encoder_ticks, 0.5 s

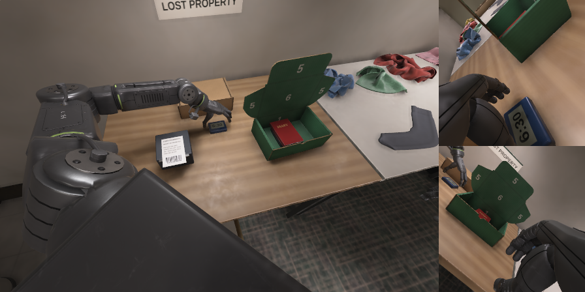R joints 70 93 -78 119 127 -32 -48, 447 -289 184, 24 28 -93, 59 71 37, 34, tips 12 16 104, 18 63 105, 3 62 105, -11 63 102, -23 64 92. L joints 43 74 -60 104 86 -40 -18, 491 314 39, 3 -2 -100, -77 64 -4, 81, tips 13 14 100, 17 -93 102, 3 -95 103, -10 -95 100, -24 -92 83. Torso joints 690. Base. Head 35 55. Camera 111 41 549, 47 32 -82, 57 -82 0
2846,3105,1159,3402,3493,1679,1497,34,12,16,104,18,63,105,3,62,105,-11,63,102,-23,64,92,2542,2891,1362,3229,3030,1594,1843,81,13,14,100,17,-93,102,3,-95,103,-10,-95,100,-24,-92,83,690,0,0,2048,2442,2678

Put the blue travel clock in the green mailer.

2846,3106,1159,3403,3493,1680,1497,34,13,16,104,18,63,105,3,61,105,-11,62,102,-23,64,92,2516,2873,1350,3202,3022,1628,1823,81,13,15,100,17,-94,101,3,-94,103,-10,-95,100,-24,-92,83,690,0,0,2048,2441,2678
